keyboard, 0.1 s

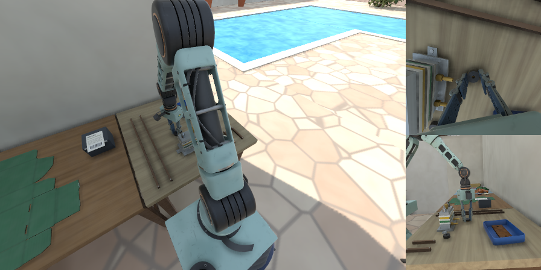R -155 598 515, 0 100 0, -86 0 51, 31. Camera 625, 0 77 64, 100 0 0

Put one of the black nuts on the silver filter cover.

> r17 q1 x8
